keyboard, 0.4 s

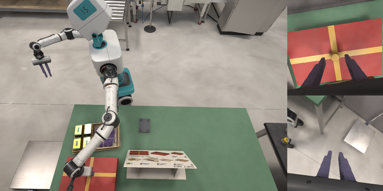R -820 1060 871, 5 93 -35, -91 -11 -41, 22. L -339 1099 97, 0 100 0, -100 0 1, 61. Base. Camera 2017, 2 84 53, 100 -2 0

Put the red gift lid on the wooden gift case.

L> a1 f32
